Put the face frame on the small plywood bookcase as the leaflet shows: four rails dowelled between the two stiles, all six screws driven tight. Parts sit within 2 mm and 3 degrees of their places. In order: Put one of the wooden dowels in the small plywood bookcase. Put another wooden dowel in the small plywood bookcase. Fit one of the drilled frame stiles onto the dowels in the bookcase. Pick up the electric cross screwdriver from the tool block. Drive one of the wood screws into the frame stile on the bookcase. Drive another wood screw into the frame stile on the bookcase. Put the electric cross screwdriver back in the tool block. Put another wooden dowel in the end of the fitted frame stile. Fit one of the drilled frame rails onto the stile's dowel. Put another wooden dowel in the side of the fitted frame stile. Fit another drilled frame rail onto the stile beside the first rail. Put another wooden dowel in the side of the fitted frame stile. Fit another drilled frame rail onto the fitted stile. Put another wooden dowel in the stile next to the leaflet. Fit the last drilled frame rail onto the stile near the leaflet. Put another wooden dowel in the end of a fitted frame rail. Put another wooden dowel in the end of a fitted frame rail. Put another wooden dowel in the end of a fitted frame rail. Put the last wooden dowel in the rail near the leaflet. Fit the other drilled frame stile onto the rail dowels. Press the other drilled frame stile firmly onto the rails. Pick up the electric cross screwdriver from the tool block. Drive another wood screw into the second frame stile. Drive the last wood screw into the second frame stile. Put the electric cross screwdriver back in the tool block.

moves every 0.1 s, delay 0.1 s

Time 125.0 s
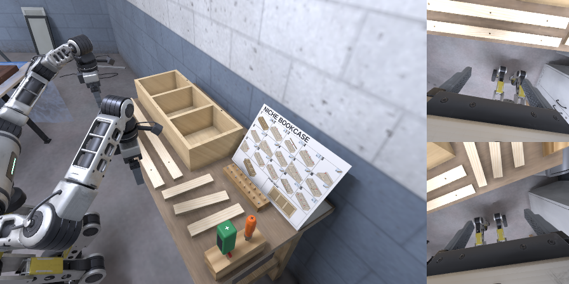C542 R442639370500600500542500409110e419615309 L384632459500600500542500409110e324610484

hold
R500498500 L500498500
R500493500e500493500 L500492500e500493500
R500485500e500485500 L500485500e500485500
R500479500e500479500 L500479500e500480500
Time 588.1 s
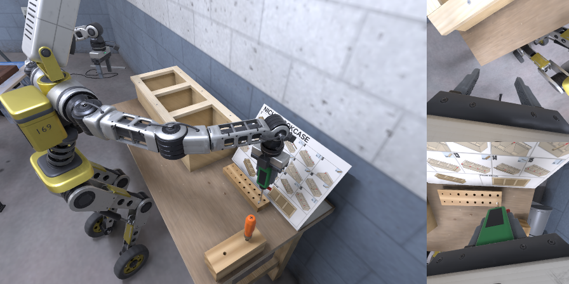C542 R545661380502600499573498432042e473609369 L358644541497600496486495401077e290606542

hold
hold
hold
hold
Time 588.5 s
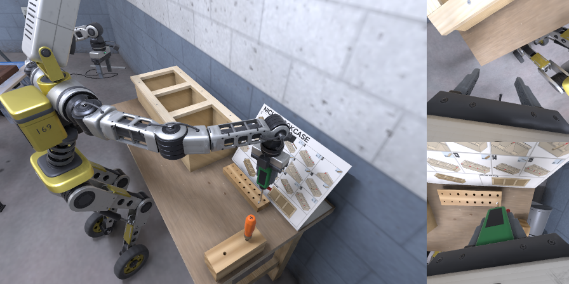C542 R545661380501600499573498432042e473609369 L358644541497600496486495401077e290606542

hold
hold
hold
hold
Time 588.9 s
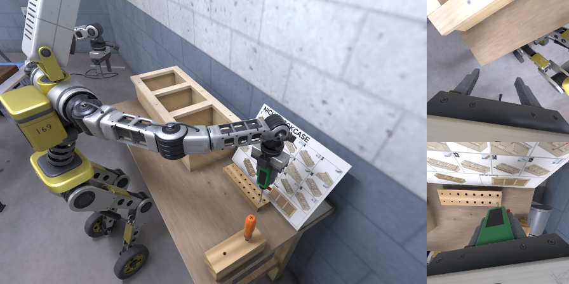C542 R545661380501600499573498432042e473609369 L358644541497600496486495401077e290606542

R499504500
R499500501
R500493501
R501486502
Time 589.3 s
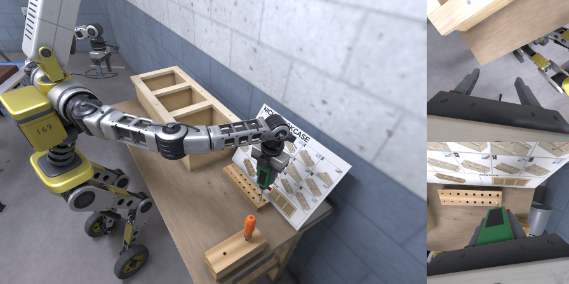C542 R545661380501600499573499432042e473609369 L359644541497600496486495401077e290606542

R502484503
R502487503500501500500
R501493502
hold
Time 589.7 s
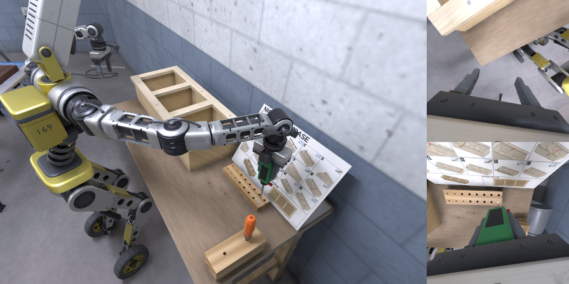C542 R546656381500600500573500431042e475607372 L359644541497600496486495401077e290606542

hold
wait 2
R500499499
hold
hold
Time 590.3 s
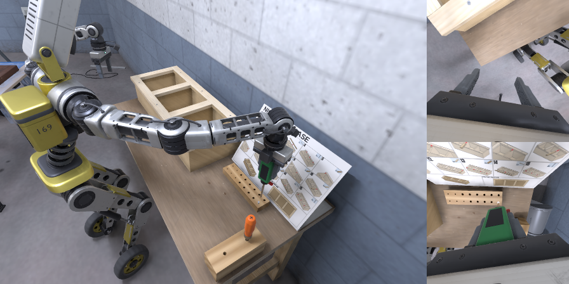C542 R546655381500600500572500431042e475607372 L359644541497600496486495401077e290606542

hold
R499503500
R498506499
R497509498
R497511498
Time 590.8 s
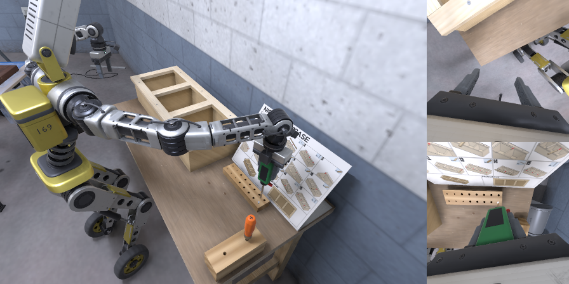C542 R546657381500600500573500431042e474607371 L359644541497600496486495401077e290606542

R498510499
R500508500
R500505500
R500506500
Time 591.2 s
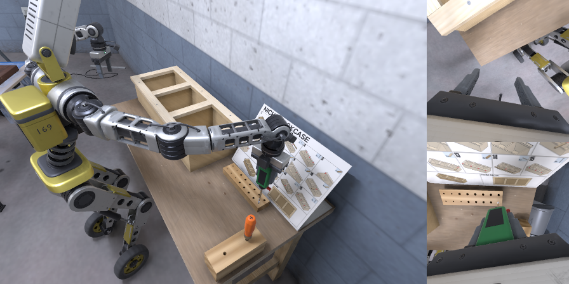C542 R545661380500600500572500431042e474609370 L359644541497600496486495401077e290606542

R501505500
hold
hold
hold
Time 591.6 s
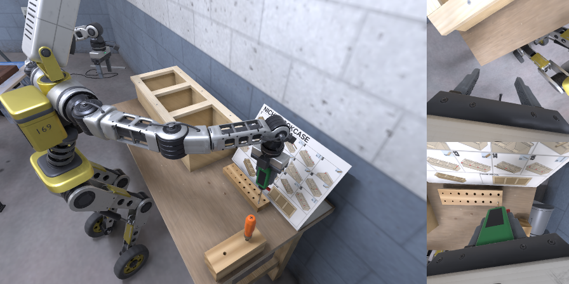C542 R545661380500600499573500431042e474609370 L358644541497600496486495401077e290606542

hold
hold
R501500500
R501496500
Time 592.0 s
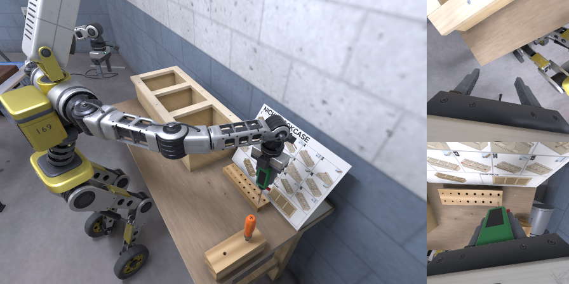C542 R545661380500600499573500431042e474609370 L358644541497600496486495401077e290606542

R500489500
R500482500
R499478500
R500478501
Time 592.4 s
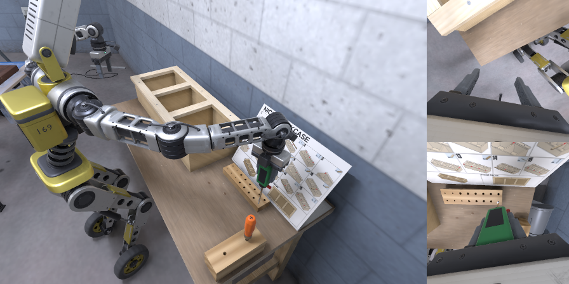C542 R545657380500600500573500431042e474607370 L359644541497600496486495401077e290606542

R500481501
R500485500
hold
R500497500
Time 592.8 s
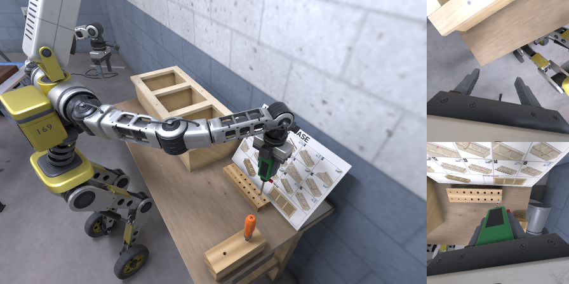C542 R545650380500600500573500431042e474606371 L359644541497600496486495401077e290606542

hold
hold
R496492503
R492484507
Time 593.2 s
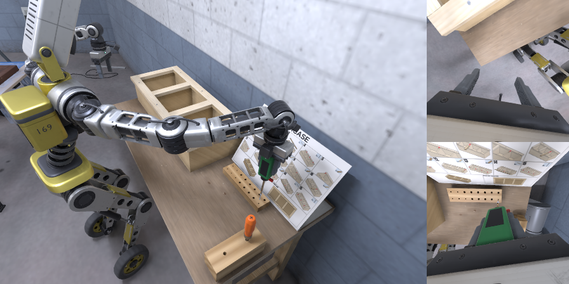C542 R545649380500600500573500431042e474605372 L359644541497600496486495401077e290606542

R486474512e494492489
R482465516
R479460517
R478459518
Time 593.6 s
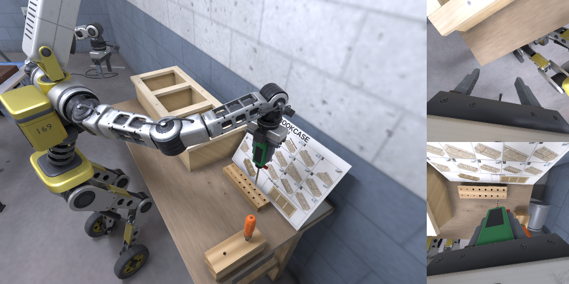C542 R538637386500600500573500431042e472603367 L359644541497600496486495401077e290605542

R478465518
R479471518500499500500e495488496
R477477520e492483493
R470483525e491487490
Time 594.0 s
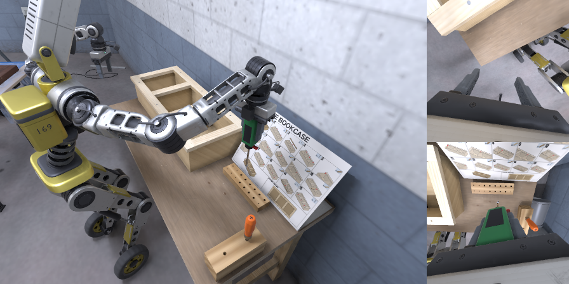C542 R529623394501600500573499432042e470599365 L359644541497600496486495401077e290606542

R465490530e492493490
R462496533e494497492
R461498533
R461499533
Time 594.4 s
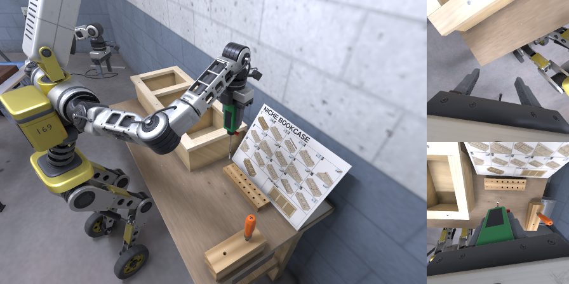C542 R514619407501600500573499432042e467596361 L359644541497600496486495401077e290606542

R462499534
R462499534
R461499534e501490506
R461499534e501486509
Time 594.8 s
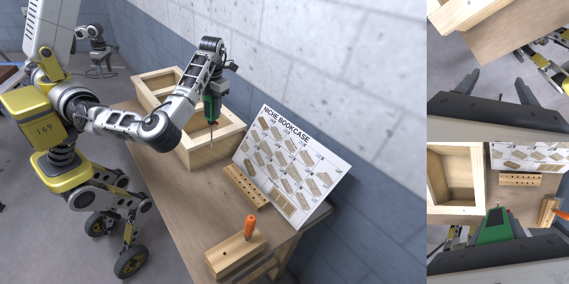C542 R497620421501600499573499432042e467595362 L359644541497600496486495401077e290606542

R462498534e502484512
R462498534e502482515
R462498534e502480518
R463497533e502480520
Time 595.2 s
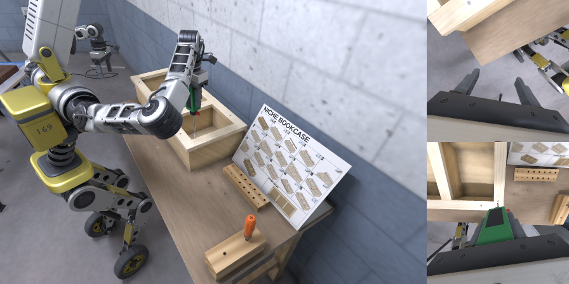C542 R480619435501600499573499432042e468588367 L359644541497600496486495401077e290606542

R467497529e501481520
R476498522e500486516
R485499514e500491511
R493499507
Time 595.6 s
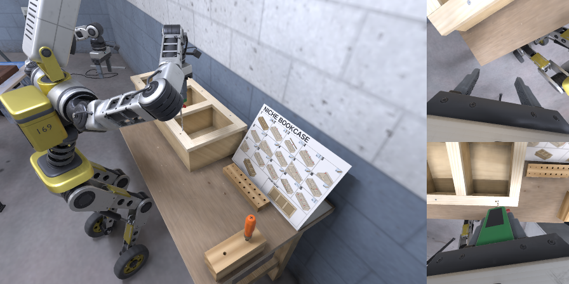C542 R467619446501600499573499432042e468580376 L359644541497600496486495401077e290606542

hold
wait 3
R500498500
R501498500
hold
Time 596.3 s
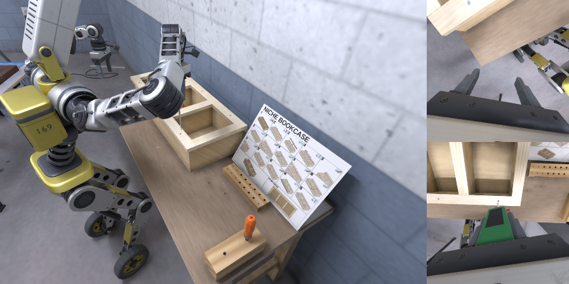C542 R466619447500600500573500432042e468579376 L359644541497600496486495401077e290606542

hold
R499501500
R498504499
R498507498
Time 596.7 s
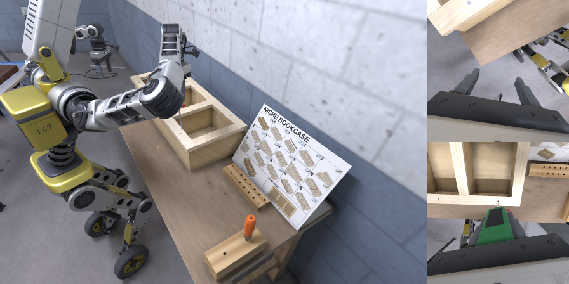C542 R467619447500600500573500432042e468579376 L359644541497600496486495401077e290606542

R498508498
R498508499
R499506499
R500504499
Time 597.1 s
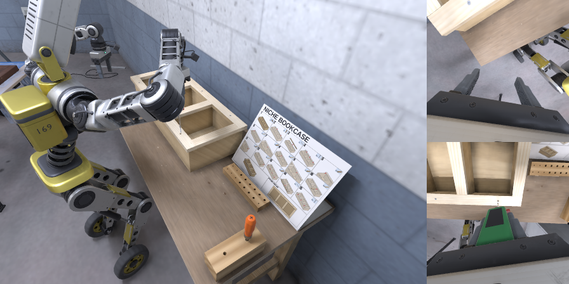C542 R466623446500600500573500432042e469581375 L359644541497600496486495401077e290606542

R500503500
hold
hold
hold
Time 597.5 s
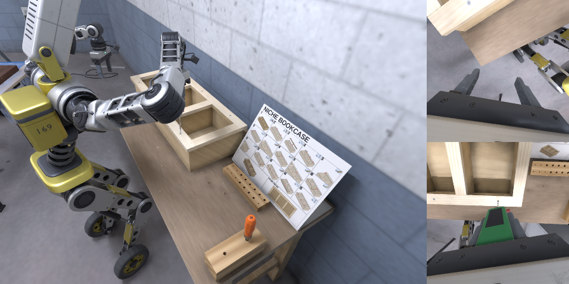C542 R466624446500600500573500432042e469582375 L359644541497600496486495401077e290606542

hold
R500500500
R500503500
R500506500
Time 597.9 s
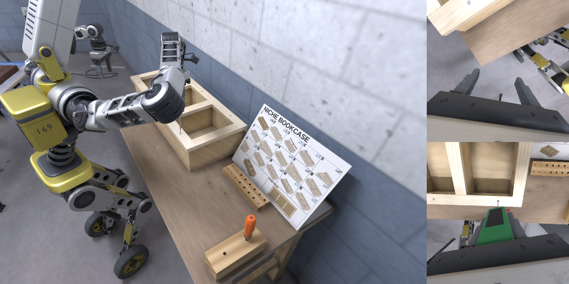C542 R466625446500600500573500432042e469582375 L359644541497600496486495401077e290606542

R500506500
R500506500
R500506500
R500506500
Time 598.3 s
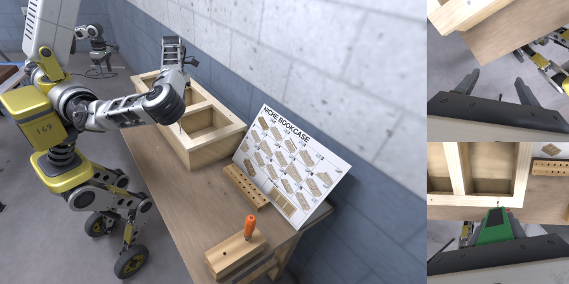C542 R466628446500600500573500432042e470583375 L359644541497600496486495401077e290606542

R500506500
R500508500
R501511500
R501513500
